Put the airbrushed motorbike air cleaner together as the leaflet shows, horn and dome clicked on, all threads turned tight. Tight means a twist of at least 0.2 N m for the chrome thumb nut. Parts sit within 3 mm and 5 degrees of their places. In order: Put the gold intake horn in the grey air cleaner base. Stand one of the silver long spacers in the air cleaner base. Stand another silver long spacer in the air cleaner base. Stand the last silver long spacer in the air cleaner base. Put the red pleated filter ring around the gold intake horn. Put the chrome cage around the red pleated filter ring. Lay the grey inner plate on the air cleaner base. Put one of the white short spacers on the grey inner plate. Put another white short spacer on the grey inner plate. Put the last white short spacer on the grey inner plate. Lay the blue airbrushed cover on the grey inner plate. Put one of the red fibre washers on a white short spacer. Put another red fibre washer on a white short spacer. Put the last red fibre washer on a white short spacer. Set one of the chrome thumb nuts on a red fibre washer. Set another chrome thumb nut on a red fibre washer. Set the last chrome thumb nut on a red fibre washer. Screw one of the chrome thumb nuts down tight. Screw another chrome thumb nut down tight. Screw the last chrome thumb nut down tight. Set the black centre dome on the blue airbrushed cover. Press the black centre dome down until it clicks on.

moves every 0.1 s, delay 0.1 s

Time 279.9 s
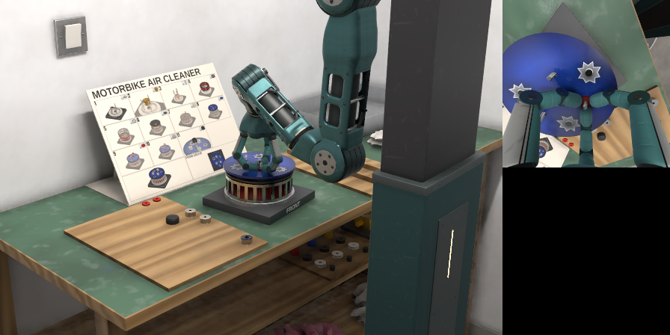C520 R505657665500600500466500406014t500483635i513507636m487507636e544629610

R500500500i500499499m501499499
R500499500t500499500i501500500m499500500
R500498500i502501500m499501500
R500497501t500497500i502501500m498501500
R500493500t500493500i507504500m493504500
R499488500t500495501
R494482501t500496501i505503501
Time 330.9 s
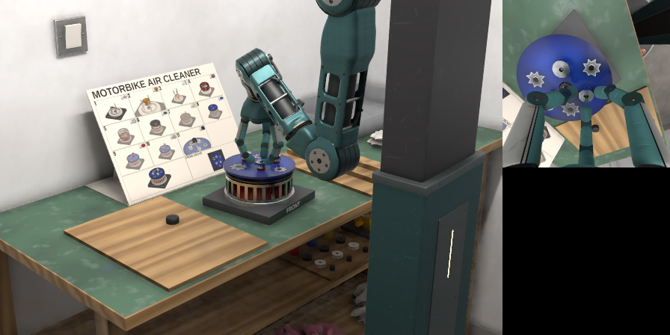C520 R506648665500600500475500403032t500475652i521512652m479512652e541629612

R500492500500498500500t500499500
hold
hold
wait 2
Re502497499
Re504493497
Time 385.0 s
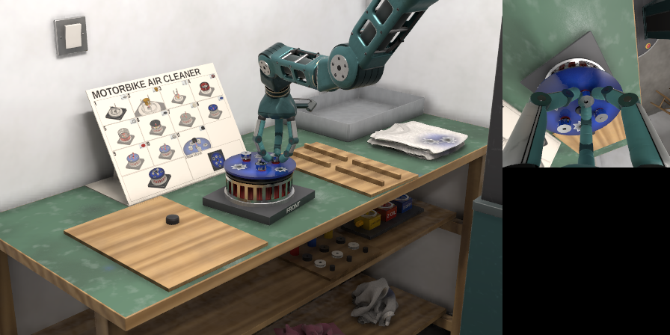C520 R515652677497598482486482403023t500480652i517510653m483510653e552583618

R503501500500559499500t500503499i496497498m507496497
R502501499500559499500t500510496i488493493m517490492
R501500499500559499500t500515492i480488486m524486486
R501500499500559499500t500515492i479488485m525486485
R501499499500559500500t500514493i479488486
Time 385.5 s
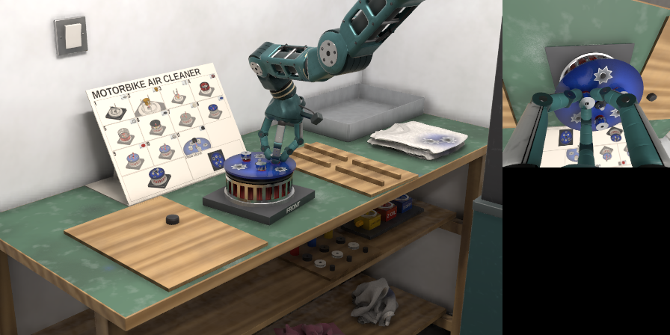C520 R515653677483598495405482472018t500484650i514508652m483510653e547577623

R501499499500559500500
R501499499499559500500
R501499499499559500500
R501499499499559500500
R501499499499559500500
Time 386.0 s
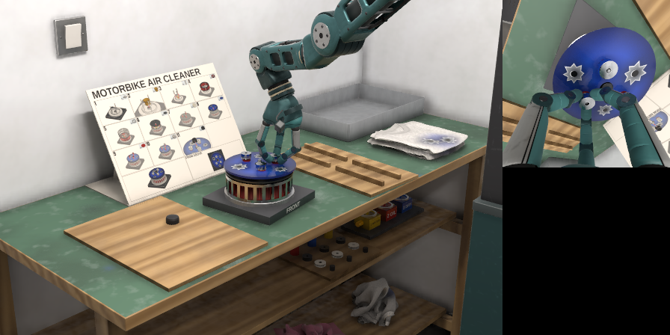C520 R514653677488598513428482567017t500484650i514508651m483510653e544569630

R501499499499559501500
R501499499499559501500
R501499499499560501500
R501499499500560500500
R501499499500559500500
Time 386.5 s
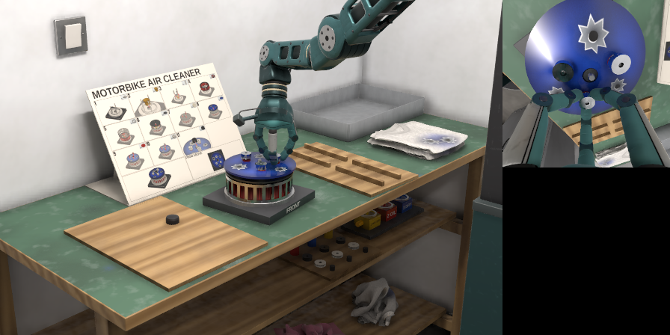C520 R514653677504598517521482596018t500484650i514508652m483510652e548571631

R501499500500559501500
R501499500500559501500
R501499500500560501500
R501499500500560501500i479489487m524487485
R501499500501559501500i479489487m524487485
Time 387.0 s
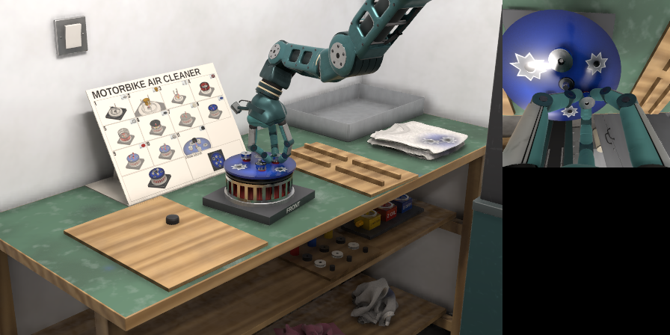C520 R514653678517598505594482530018t500484651i514508652m483510652e553578625

R502499499501559500500i479489487m525487485
R502499499501559500500i479489487m525487485
R503499498500556500500i479489487m525488485
R502499498501536501500i479489487m525488485
Ri479489487m524488485
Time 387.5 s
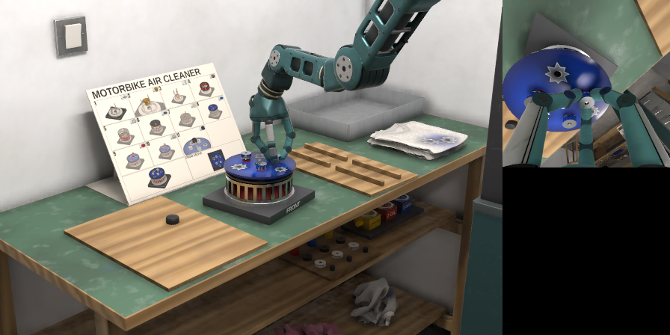C520 R514653678513598488576482438018t500484651i514508652m483510652e555584619

Ri479489487m525488485
R500499497500500499500i479489487m525488485
Ri479489487m525488485
Ri479489487m525488485
Rt500510495i484492491m519491489
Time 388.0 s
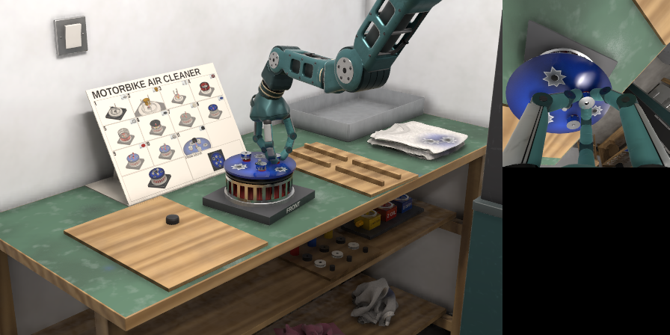C520 R514653678513598488573483434018t500484651i514508652m483510652e555584618

R501499497500499500500t500504498i494497497m507497497
R500499497500497500500t500499500i501500500m499500500
R500499497500494500500t500499500
R499499497500488500500t500499500i501501500m499501500
R499499497499471500500t500498500i502501500m498501500
R498499497499453500500t500497500i503502500m497502500
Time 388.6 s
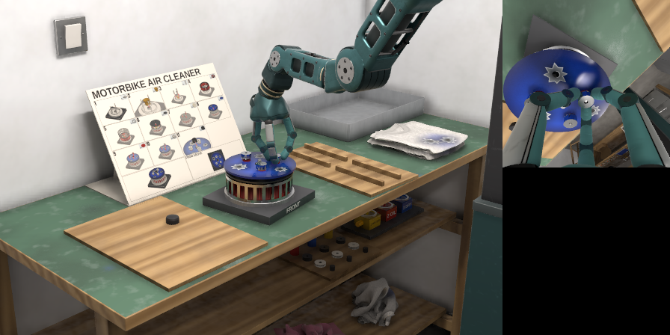C520 R514652678514598490580483443023t500480651i516509652m482511653e555584618

R498499498500443501500t500498499i503502499
R498499498500440501500i501501499
R499499499500441501500
R500499499500441501500t500501500
R501500499500441500500t500502500
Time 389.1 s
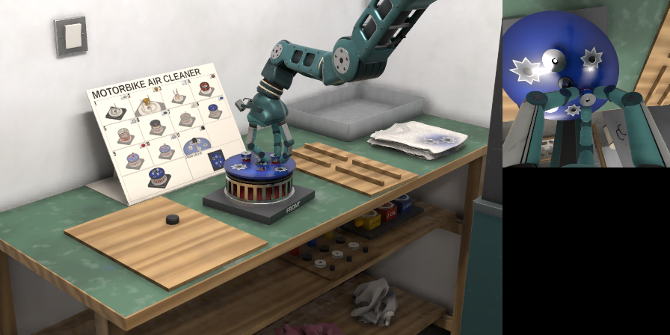C520 R514652677516598507591483536030t500477651i520511652m479512653e554580623

R501500499500441500500
R501499499499441500500
R501499498499442500500i498499500
R502499499500442500500
R502500500500442500500
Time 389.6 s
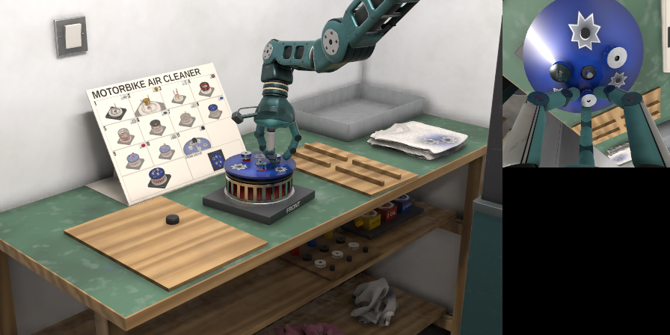C520 R514652676502598517515483597028t500479651i519511652m479512653e549573630

R502500500500441500500
R502499500500441500500
R502500501500441500500i498499499
R501500502500442500500
R501500501500442499500
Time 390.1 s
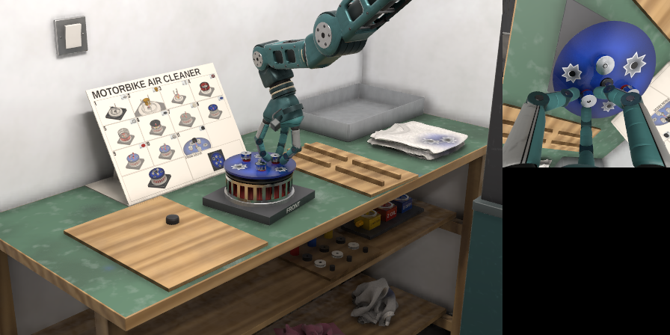C520 R515652677486598511424482562028t500479651i519511652m479512653e545569631

R501500502500442499500i498499499
R500500502500441500500i499500500
R500500502500441500500
R500500501501441500500
R499500501501441500500
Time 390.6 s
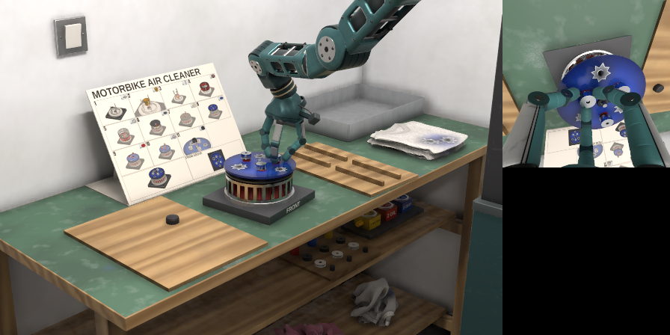C520 R515652677484598493408482466027t500479651i518510652m479512653e546575625

R498500501500441500500t500498501i503502500
R498500501500442500500t500497501
R498500501500442500500
R499500500500442500500t500498501i502501501
R499501499500441501500
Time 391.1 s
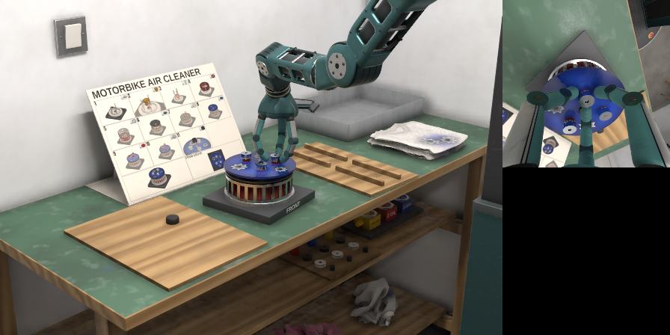C520 R514652678497598482483482403031t500477652i520512652m479512653e551582618

R499502498500445501500
R500502499501464501500t500499501
Rt500498501
hold
Rt500497501
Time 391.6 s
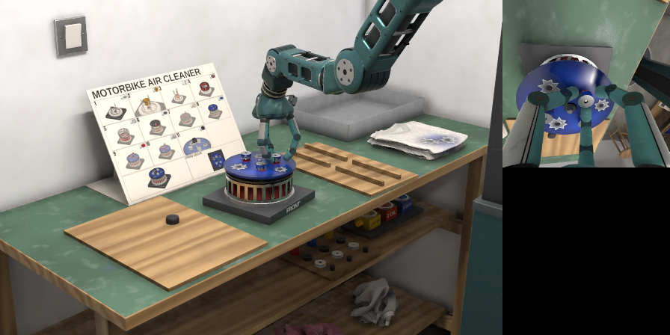C520 R514652678507599485543484411031t500477652i522512653m479512653e555585616

Rt500501501i497498500m503498500
R500501499499501499500t500504501i495497500m505497500
R500501499499503499500
R500502499499506499500t500505500i495497500m505497500
R501502499499511499500t500500499i495497500m501499500
R502502499499529499500t500502499i498499499m502499499
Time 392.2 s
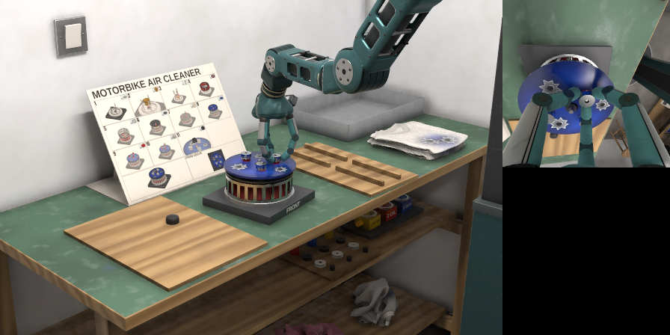C520 R514652678506599485540483410022t500481653i517510653m483510653e554584617

R503502500499547500500t500508496i490494494m511494494
R503501500500558500500t500515493i483490489m519489489
R503501500500559499500t500519491i477487485m524486485
R503500499500559499500m524486485
R503500499499559499500t500517492
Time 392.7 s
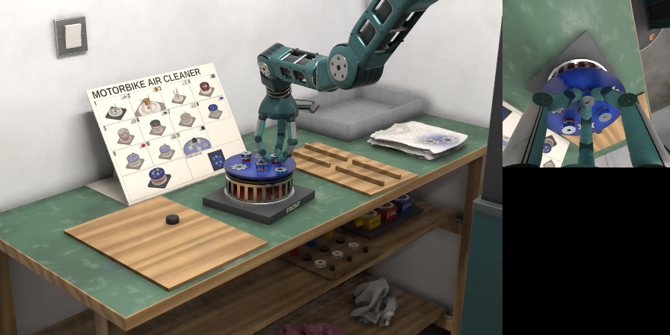C520 R515653678493598484466482408018t500483651i515509652m484509653e551582618

R502500498499559499500
R502500498500559499500t500516492
R502500498500559500500
R501500498500559500500
R501500498499559500500
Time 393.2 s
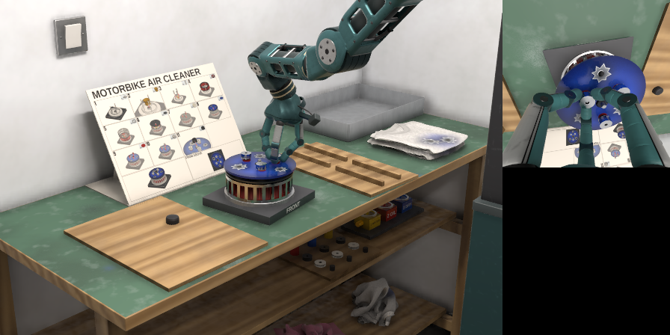C520 R515653677483598496405483472018t500484651i515508652m484509653e546575624

R501500498499559500500
R500500498499558500500
R500500498499559500500
R500500498500559501500
R500500498500559501500
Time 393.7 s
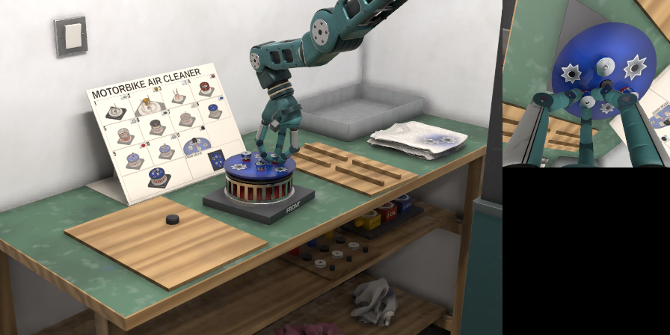C520 R514653677489599513435483574018t500484651i515509652m484509653e544567632

R500500499500559501500
R499500499500559501500
R499500499500560501500
R499500500500560501500
R500500500500559501500i477488486
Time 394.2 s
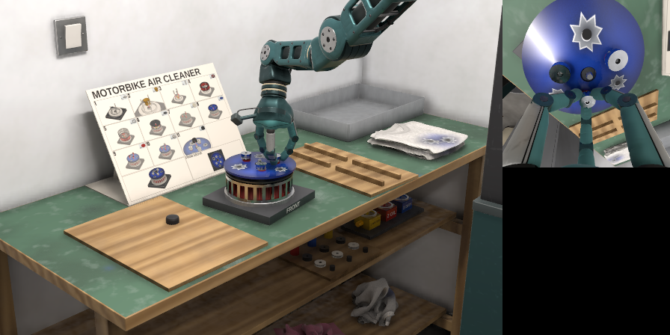C520 R514653677506598517531482593018t500484651i515509652m484509652e549572630

R500500500501559501500i477488486
R500500501501560501500i477489486
R500500501501560500500i477488485m524487484
R501500501501560500500i477488485
R501500501501559500500i477489485
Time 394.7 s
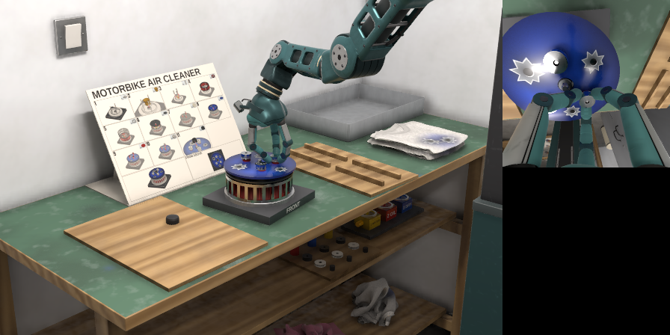C520 R514653677518598503596482521018t500483651i515509652m484509652e554580624

R502500500501559500500i477489486
R503500500501555500500i477489486
R502500499502537500500i477489485
Ri477489486
Ri477489486
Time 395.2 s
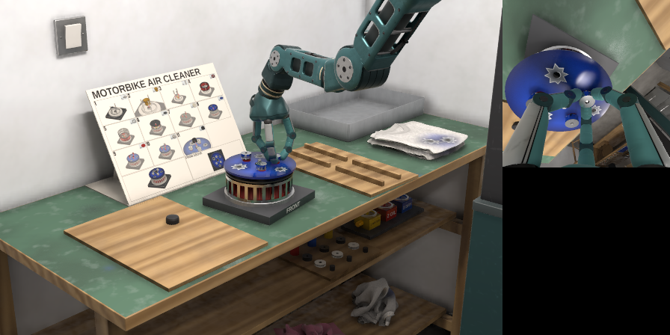C520 R514653678513598488575483436018t500483651i515509652m484509652e555584618

Ri477489486
R501500498500500500500t500516493i477489486
Rt500508497i488494494m513493494
R501500498500499499500t500500499i499500500m501500500
R501500498500496499500t500499500i501500500m499500500
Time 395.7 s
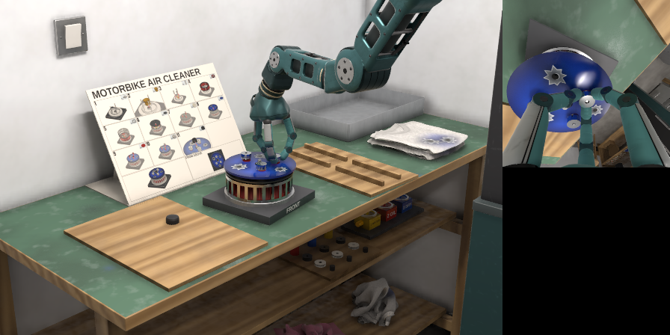C520 R514653678512599488573483434018t500483652i515509652m484509653e556584617

R501499499500492500500t500499500i501501500m499501500
R500499499500480500500t500499500i502501499m498501499
R499500498500461500500t500498499i502501499m498501499
R498500498500447500500t500496499i504503500m496502499
R498500498500441501500t500495500
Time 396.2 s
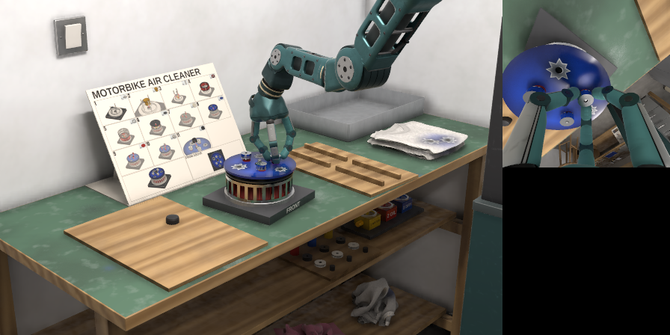C520 R514652677516598492589482457025t500479652i517510652m482510652e555584619

R499499499500441501500t500495501
R500499499500441501500t500497501
R500500499500441500500t500498501
R500500499500441500500t500499501
R501500499500442500500
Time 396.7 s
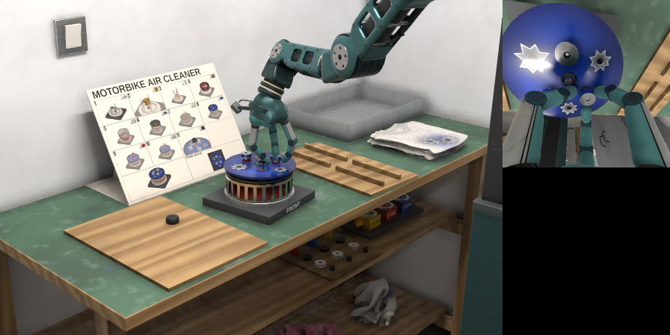C520 R514652677515598510582482555033t500474652i521512652m479512652e553578625

R502500499499442500500
R502500499499441500500
R502500500500441500500
R502500500500442500500
R502500500500442500500
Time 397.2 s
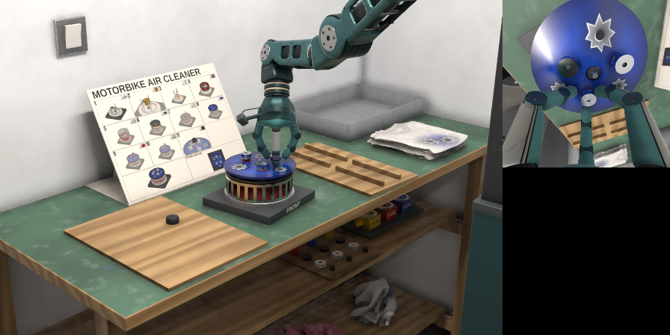C520 R515652677499598517494483598033t500474652i521512652m478512652e548570631

R502501501500442500500
R502500502500441500500t500500501
R501500502500441500500
R500501502501441500500
R500501502501442500500
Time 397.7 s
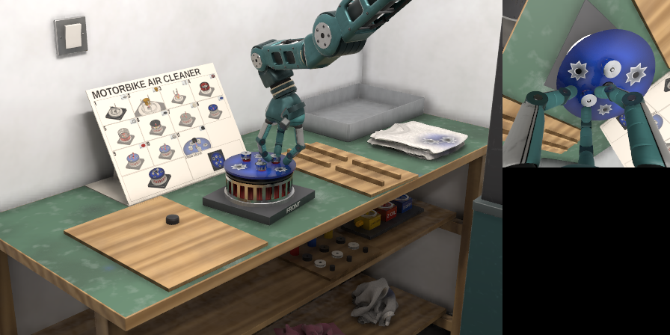C520 R515652677484598507412482545033t500475653i521512652m478512652e545570630

R500501502501442500500t500499500
R499501503500441500500
R498501502500441500500
R498501502500441500500
R498501501501441501500
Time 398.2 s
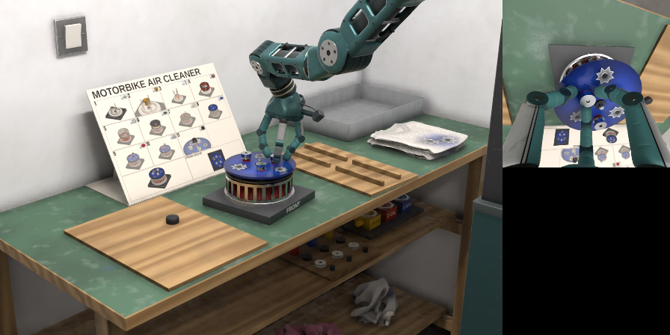C520 R515652678485598490417482448032t500475653i521512652m478512652e547577623

R498501501500442501500
R498501500500442501500
R498501500500441500500
R498502498500441500500
R499502498500454501500t500498500
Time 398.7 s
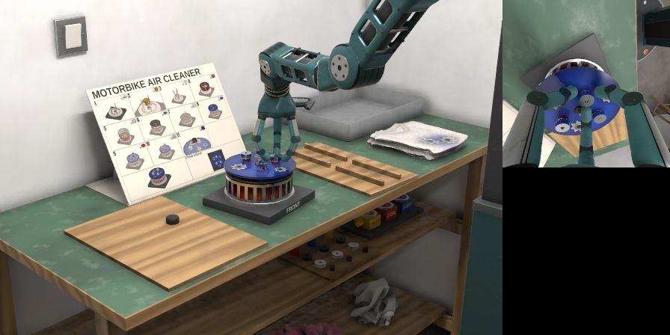C520 R515652678501598482503482402032t500475652i521512652m478512652e553583618

R500502499500476501500
hold
hold
Rt500498501
Rt500500501i498499500m501499500
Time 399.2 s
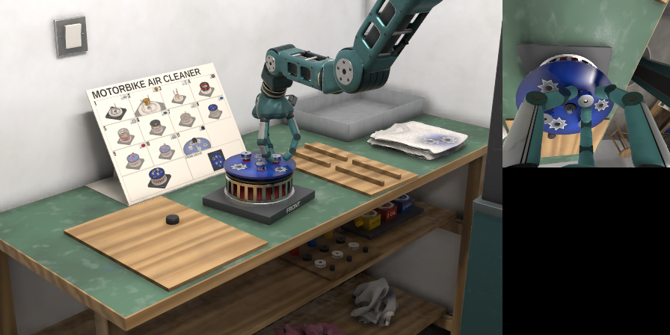C520 R515652678507599485543483411032t500475652i521512652m478512652e555584617

Rt500503500i496498500m503498500
R499502499499502500500t500504500
R499502499499505500500t500504500i496498500m503498500
R500501499500510500500t500504500i496498500m504498500
R501501500500527499500t500503501i496498500
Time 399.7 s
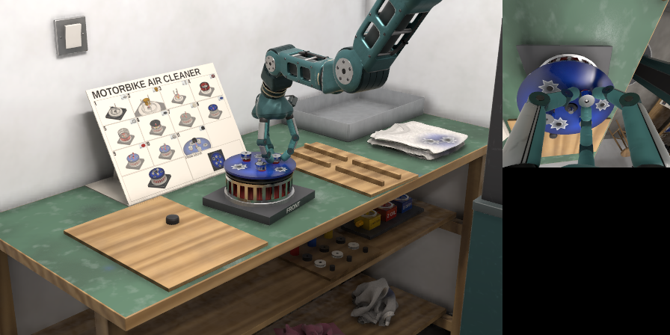C520 R514652678507599484540483410025t500479652i517510652m481511652e554584617

R502501501499546499500t500499501i500500499m504498501
R503501501499557500500t500504498i492495496m506496497
R503501500500559500500t500511494i483490490m514492491
R503501499500559499500t500517491i476486485m522488485
R503500498499559499500
